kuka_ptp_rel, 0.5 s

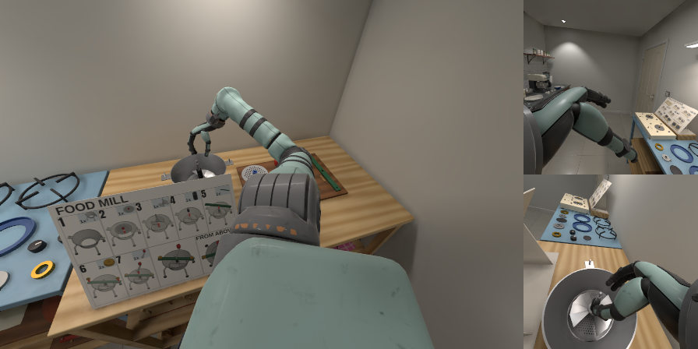R joints -13 60 43 91 119 -103 31, 315 -572 220, -1 42 -91, 98 -16 -9, 39, tips 13 14 105, 18 65 105, 4 65 105. L joints 29 123 18 133 -121 70 -72, 389 249 586, 70 -47 -54, -67 -69 -27, 81, tips 13 10 103, 18 -89 104, 3 -89 105. Torso joints 351. Base. Head -80 43. Camera 22 -83 626, 10 -72 -69, -98 -17 3

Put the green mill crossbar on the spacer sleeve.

R: PTP_REL {A1 -10.70, A2 4.59, A3 4.67, A4 14.32, A5 -13.29, A6 -0.65, A7 12.41}
L: PTP_REL {A1 0.11, A2 -0.08, A3 -0.05, A4 0.02, A5 -0.02, A6 0.09, A7 -0.08}
